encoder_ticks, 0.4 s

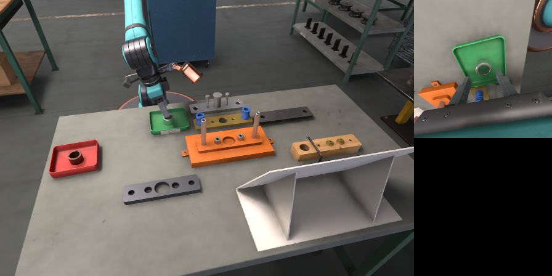R joints -15 -10 118 15 73 -96, 508 179 74, -7 24 -97, -96 -29 0, 56. Camera 1274 381 668, -72 -5 -69, -8 100 1
1876,1935,3385,2221,2882,955,56

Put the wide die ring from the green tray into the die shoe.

1863,1931,3389,2227,2880,966,56
